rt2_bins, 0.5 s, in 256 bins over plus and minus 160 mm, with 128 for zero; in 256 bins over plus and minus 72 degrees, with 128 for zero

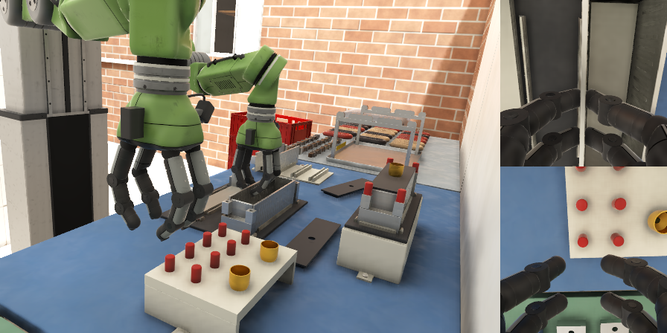R 626 -376 137, 0 -1 -100, 100 2 0, 28, tips 18 -22 146, 18 22 147, -18 22 147, -18 -23 147. L 556 1 61, 0 0 -100, 100 2 0, 0, tips 18 6 145, 18 -7 146, -18 -7 146, -18 6 146. Base. Camera 912 -691 325, -46 85 -27, 87 49 8

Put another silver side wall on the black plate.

0 128 128 128 128 128 128 198 128 128 128 128 128 128 128 128 128 128 128 128 128 128 123 128 128 128 255 128 129 129 128 128 128 128 128 128 128 128 128 128 128 128
